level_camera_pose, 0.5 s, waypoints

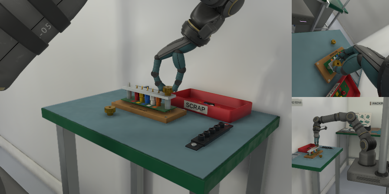R 51 132 561, 0 100 0, -89 0 45, 18, tips 13 24 104, 20 54 105, 5 55 105. Base. Camera 206, 0 27 96, 100 0 0
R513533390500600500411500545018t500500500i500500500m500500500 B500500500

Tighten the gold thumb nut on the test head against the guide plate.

R513533391500600500473500596002t504529488i498486494m499488494
